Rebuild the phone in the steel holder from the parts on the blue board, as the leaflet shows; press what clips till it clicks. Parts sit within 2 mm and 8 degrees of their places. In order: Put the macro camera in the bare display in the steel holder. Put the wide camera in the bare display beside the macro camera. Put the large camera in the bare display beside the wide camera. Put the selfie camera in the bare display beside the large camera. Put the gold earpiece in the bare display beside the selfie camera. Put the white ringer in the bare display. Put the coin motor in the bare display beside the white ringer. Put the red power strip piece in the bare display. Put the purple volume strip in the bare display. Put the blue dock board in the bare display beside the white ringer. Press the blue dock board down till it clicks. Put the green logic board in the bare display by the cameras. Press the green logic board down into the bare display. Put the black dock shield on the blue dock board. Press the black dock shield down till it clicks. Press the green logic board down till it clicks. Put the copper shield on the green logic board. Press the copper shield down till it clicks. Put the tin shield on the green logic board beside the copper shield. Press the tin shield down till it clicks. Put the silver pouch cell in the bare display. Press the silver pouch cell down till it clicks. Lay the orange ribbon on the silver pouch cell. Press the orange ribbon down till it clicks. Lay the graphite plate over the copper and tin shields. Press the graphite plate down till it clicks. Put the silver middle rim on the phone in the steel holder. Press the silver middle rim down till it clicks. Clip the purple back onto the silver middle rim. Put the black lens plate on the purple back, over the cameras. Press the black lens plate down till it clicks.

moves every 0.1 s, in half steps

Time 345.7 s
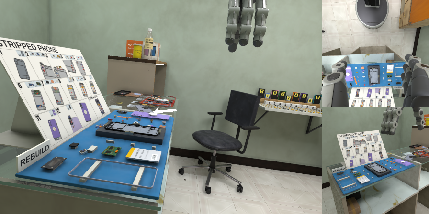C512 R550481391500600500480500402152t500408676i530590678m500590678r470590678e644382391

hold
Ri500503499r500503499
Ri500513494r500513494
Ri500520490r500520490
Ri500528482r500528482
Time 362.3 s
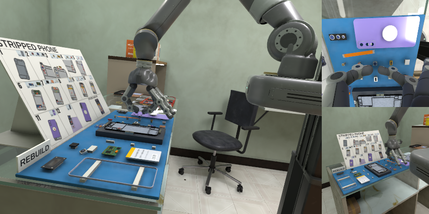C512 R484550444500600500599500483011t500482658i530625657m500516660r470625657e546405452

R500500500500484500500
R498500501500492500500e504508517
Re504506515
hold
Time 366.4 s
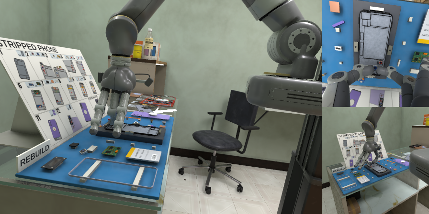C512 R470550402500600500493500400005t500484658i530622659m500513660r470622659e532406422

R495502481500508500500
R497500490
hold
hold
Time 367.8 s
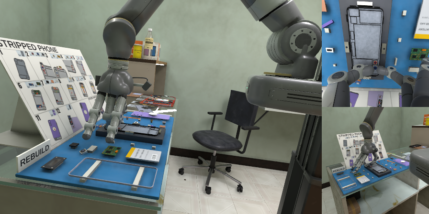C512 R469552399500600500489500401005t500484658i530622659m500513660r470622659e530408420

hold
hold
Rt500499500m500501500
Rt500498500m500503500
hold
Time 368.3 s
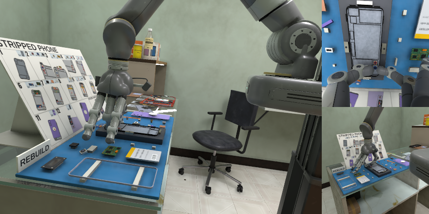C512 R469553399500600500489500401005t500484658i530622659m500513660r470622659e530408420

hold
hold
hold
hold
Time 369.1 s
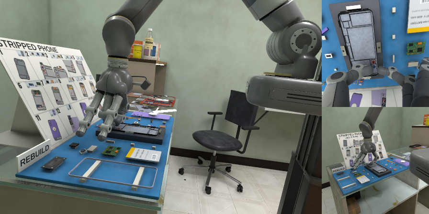C512 R469551398500600499475499403010t500482658i530622659m500516660r470622659e531407419

R504490476495578504500
R508496470494592505500r500503497
R513498469494598505500i500504497
R513498469497600505500t500499500r500504496
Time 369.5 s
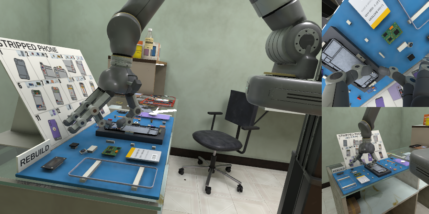C512 R470550392495600497420494440013t500481658i530622660m500517660r470621660e534404410

R516500469498598507500i500503497
R514500467498596507500
R510500468501596507500r500505496
R508500470501596507500
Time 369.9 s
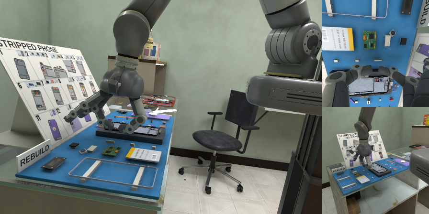C512 R473550384489599503403488521014t500480658i530625657m500517660r470623658e539402394

R504500468502596506500r500503497
R498502470505596506500e524522397
R492502468505596506500e521534394
R486502467507598505500e515544402
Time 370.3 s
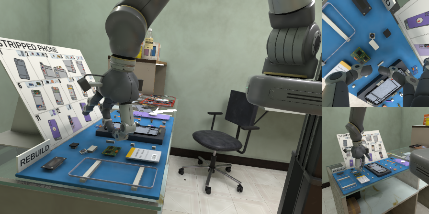C512 R473550379490599512436484575014t500480658i530625657m500517660r470625657e544406373

R480504470508600504500
R476504471507600502500
R473504471507600499500
R470504473507600499500
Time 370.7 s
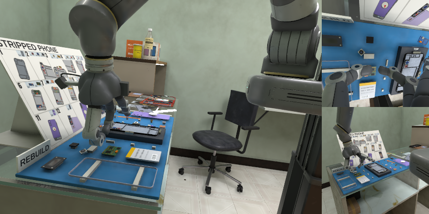C512 R468550372502598521508479597014t500480658i530625657m500517660r470625657e543420356

R465506474507594499500
R465506477506586498500
R471504480503574497500
R473502483500558497500
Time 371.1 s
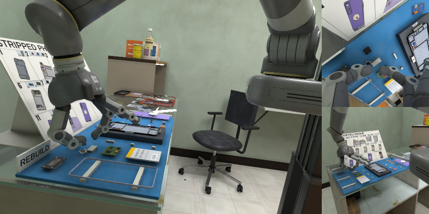C512 R461551366518597519566474570014t500480658i530625657m500517660r470625657e535436351

R480502488500540497500
R488502492500526497500
R495502494500514500500
hold
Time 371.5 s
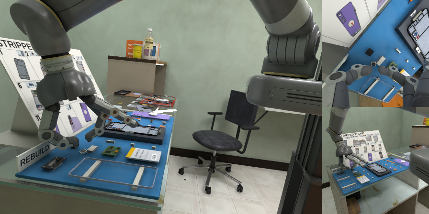C512 R458552364523596515580472553014t500480658i530625657m500517660r470625657e531442352

hold
hold
hold
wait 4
R500504500
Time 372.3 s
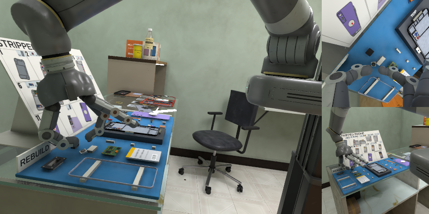C512 R458552364523596515580473554014t500480658i530625657m500517660r470625657e531442352

R500510500500502500500
R503516500
R503518500
R502516499501500502500
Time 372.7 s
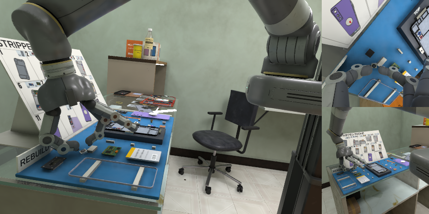C512 R458555364523596515580473553014t500480658i530625657m500517660r470625657e530443352

R500512500
R500508500
hold
hold
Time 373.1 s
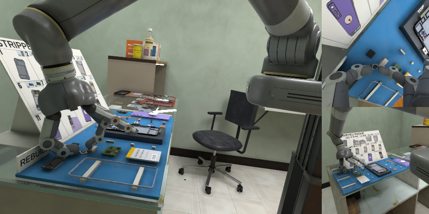C512 R458557364522596515581473553014t500480658i530625657m500517660r470625657e530444351

hold
Rt500505500m500495500
hold
Rm500495500
Rt500504500m500495500
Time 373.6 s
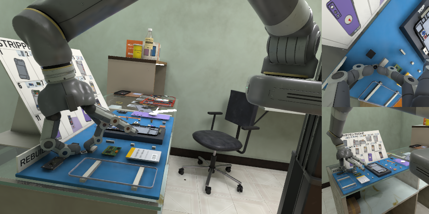C512 R458557364522596516581473553007t500484658i530625657m500514660r470625657e530444351

R501500502t500504500m500495500
Rt500499500m500495500
Rt500499499i500499501m500500499r500499501
Rt500499499i500497502r500497502
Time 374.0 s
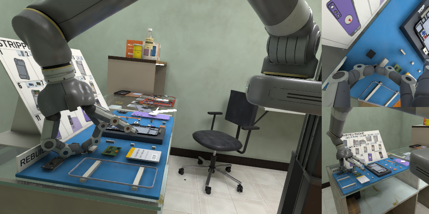C512 R458557364522596516581473553000t500485658i530625657m500508660r470625657e530444351

Rt500502499i500497503m500500499r500497503
R500500500t500502500i500497503m500499500r500497503
Ri500498502r500498502
Ri500499501
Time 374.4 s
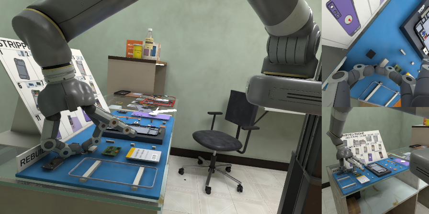C512 R458557364522596516581473553000t500486658i530622660m500509659r470622660e530445351

Rr500500499
Rr500499500
R500502500499502498500
R498502501499500498500
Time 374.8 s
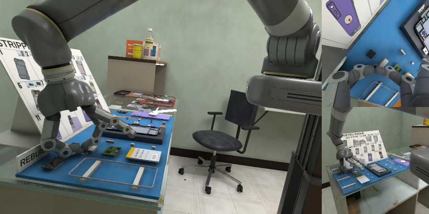C512 R458557364523596515581473552000t500486658i530622660m500509659r470620660e530445352

R497502500
R493502498497496503500
R488502495495492504500
R485500492497490505500
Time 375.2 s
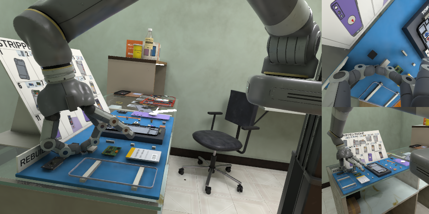C512 R457557364521597514580475555000t500488657i530622660m500509660r470620661e530444352

R481500490495490507500t500499500m500499500
R480500488497490505500
R480500491497490503500
R480500491498492501500
